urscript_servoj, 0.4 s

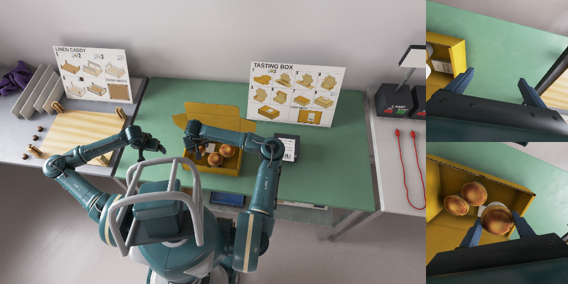R joints 95 9 -90 92 -93 85 -128, 445 55 136, 15 8 -99, -52 86 -1, 64. L joints 100 67 -93 127 86 -86 60, 398 258 146, 21 0 -98, 0 100 0, 97. Torso joints 356. Base. Camera -115 -219 1220, 48 17 -86, 18 -98 -9
servoj([1.6548, 0.1555, -1.5732, 1.6085, -1.6279, 1.4817, -2.2261]) # right
rq_move(106) # right
servoj([1.7448, 1.1753, -1.6229, 2.2184, 1.5074, -1.5059, 1.0424]) # left
rq_move(30) # left
set_torso([0.356])
set_base([0.000, 0.000, 0.0000])

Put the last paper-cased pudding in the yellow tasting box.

servoj([1.6509, 0.1246, -1.5717, 1.5795, -1.6316, 1.4727, -2.2443]) # right
rq_move(109) # right
servoj([1.7445, 1.1768, -1.6227, 2.2185, 1.5078, -1.5045, 1.0410]) # left
set_base([0.000, 0.000, -0.0002])
